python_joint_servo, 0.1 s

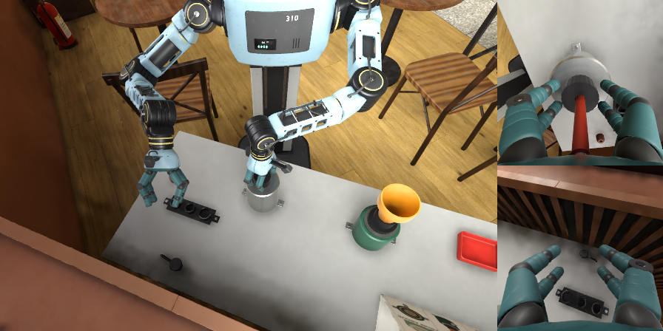R joints 38 54 -29 111 38 -72 126, 611 -305 269, 76 -1 -65, -2 -100 0, 53, tips 19 -35 131, 19 34 131, -19 35 131, -19 -34 131. L joints 79 2 -84 71 77 -92 -142, 483 -54 158, 0 0 -100, 87 -50 0, 56, tips 19 36 131, 19 -36 131, -19 -36 131, -19 36 131. Torso joints 720. Base. Camera 921 -40 960, -51 -6 -86, -3 100 -5
right.servo_j([0.663, 0.937, -0.498, 1.930, 0.671, -1.259, 2.202])
right.gripper.move(0.053)
right.move_thumb(0.019, -0.035, 0.131)
right.move_index(0.019, 0.034, 0.131)
right.move_middle(-0.019, 0.035, 0.131)
right.move_ring(-0.019, -0.034, 0.131)
left.servo_j([1.371, 0.039, -1.460, 1.239, 1.347, -1.598, -2.475])
left.gripper.move(0.056)
left.move_thumb(0.019, 0.036, 0.131)
left.move_index(0.019, -0.036, 0.131)
left.move_middle(-0.019, -0.036, 0.131)
left.move_ring(-0.019, 0.036, 0.131)
torso.move(0.720)
base.move(0.000, 0.000, 0.000)

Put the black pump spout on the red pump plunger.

right.servo_j([0.631, 0.843, -0.555, 1.708, 0.601, -1.037, 2.100])
right.move_index(0.019, 0.035, 0.131)
left.servo_j([1.373, 0.041, -1.458, 1.244, 1.349, -1.601, -2.473])
left.move_index(0.019, -0.036, 0.132)
left.move_middle(-0.019, -0.036, 0.132)
